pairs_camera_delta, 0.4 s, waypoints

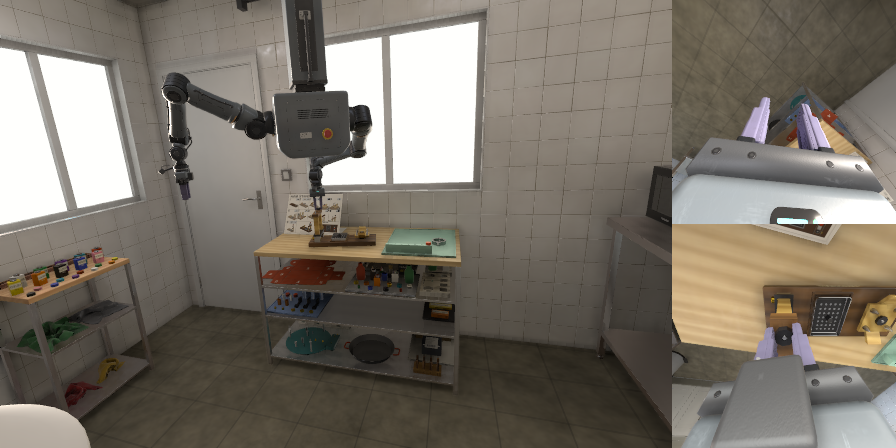R -111 -104 2157, 6 97 25, 100 -8 5, 25. L -734 -134 1673, 7 97 25, -21 -23 95, 40. Base. Camera 655, -7 -97 -25

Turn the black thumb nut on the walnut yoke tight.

R: position x=+0 y=+0 z=+0 rotation rx=+0.1 ry=+0.9 rz=+0.3 grip=+15 | L: position x=+0 y=+0 z=+0 | base forward=+0 left=+0 turn_left=+0.0
